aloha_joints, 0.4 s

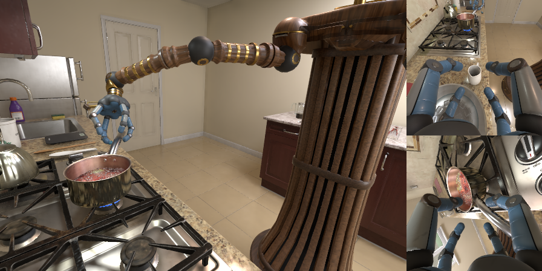R joints 13 94 122 49 104 97 -76, 852 -489 1111, 29 67 -68, -89 -8 -46, 79, tips 0 -50 179, 49 0 179, 0 49 179, -50 0 179. L joints 13 96 128 46 -82 -114 -2, 807 408 1170, 5 -87 -50, -68 -39 61, 79, tips 0 50 179, 49 0 179, 0 -49 179, -50 0 179. Torso joints 454. Camera 1064 300 1353, -62 -73 -30, -77 64 3
[0.227, 1.671, 2.243, 0.804, -1.438, -1.983, -0.029, 0.40, 0.000, 0.050, 0.179, 0.049, 0.000, 0.179, 0.000, -0.049, 0.179, -0.050, 0.000, 0.179, 0.224, 1.636, 2.130, 0.848, 1.808, 1.688, -1.323, 0.41, 0.000, -0.050, 0.179, 0.049, 0.000, 0.179, 0.000, 0.049, 0.179, -0.050, 0.000, 0.179, 0.454]

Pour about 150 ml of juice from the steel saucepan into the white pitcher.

[0.232, 1.664, 2.243, 0.787, -1.435, -1.982, -0.020, 0.40, 0.000, 0.050, 0.179, 0.049, 0.000, 0.179, 0.000, -0.049, 0.179, -0.049, 0.000, 0.179, 0.220, 1.634, 2.132, 0.851, 1.812, 1.681, -1.325, 0.41, 0.000, -0.050, 0.179, 0.049, 0.000, 0.179, 0.000, 0.049, 0.179, -0.049, 0.000, 0.179, 0.454]
